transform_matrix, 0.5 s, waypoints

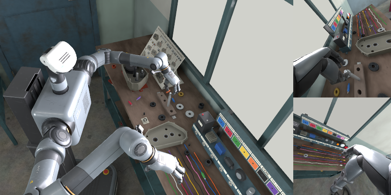R 517 -300 450, 0 0 -100, 100 0 0, 96, tips 17 -13 122, 29 106 123, 6 107 125, -18 107 121. L 563 377 170, 4 -2 -100, -86 52 -4, 28, tips 17 -24 124, 26 -69 125, 6 -69 125, -13 -40 67. Base. Camera 451 -707 1303, -2 66 -75, 99 9 5
right matrix: 0.000 1.000 0.000 0.517 1.000 0.000 0.000 -0.300 0.000 0.000 -1.000 0.450; gripper: 0.096; thumb: 0.017 -0.013 0.122; index: 0.029 0.106 0.123; middle: 0.006 0.107 0.125; ring: -0.018 0.107 0.121
left matrix: -0.516 -0.856 0.040 0.563 -0.857 0.515 -0.018 0.377 -0.005 -0.043 -0.999 0.170; gripper: 0.028; thumb: 0.017 -0.024 0.124; index: 0.026 -0.069 0.125; middle: 0.006 -0.069 0.125; ring: -0.013 -0.040 0.067
base: 0.000 0.000 0.000

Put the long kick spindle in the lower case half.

left matrix: -0.516 -0.856 0.041 0.562 -0.857 0.516 -0.017 0.378 -0.007 -0.044 -0.999 0.146; gripper: 0.029; index: 0.025 -0.069 0.125
